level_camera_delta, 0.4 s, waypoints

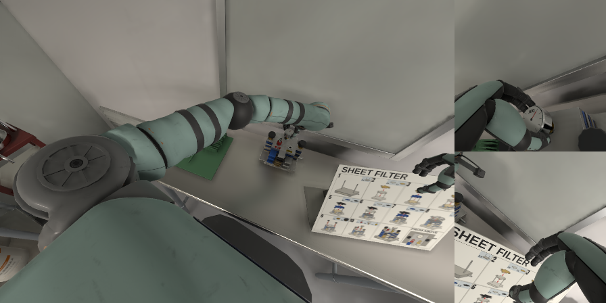R 467 337 161, 0 100 0, 53 0 85, 43, tips 12 12 104, 18 67 105, 3 67 106. L 281 504 478, 0 100 0, 18 0 -98, 41, tips 13 -14 104, 18 -68 106, 4 -66 105. Base. Head 33 54. Camera 672, 0 81 59, 100 0 0

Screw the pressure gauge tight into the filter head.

R499500501500500500501t500500500m500501500 L499501499500524501496t500499500i500504500m500503500 B500500500 E500500
